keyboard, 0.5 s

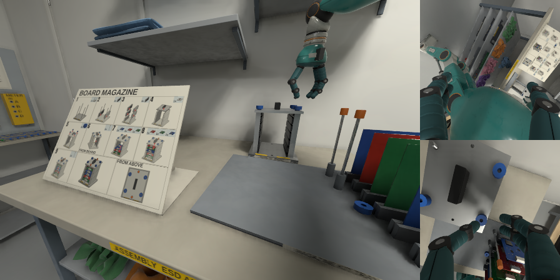R 339 -19 528, 3 100 7, 100 -3 1, 33, tips 0 -26 145, 12 24 146, -12 24 146. L -242 146 -363, 21 58 79, -25 -75 62, 126, tips 0 75 145, 12 -74 147, -12 -74 147. Base. Head -46 16. Camera 231, 0 28 96, 100 0 0

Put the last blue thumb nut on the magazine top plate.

R> a21 f2 s89 k5 q31 l4 x1
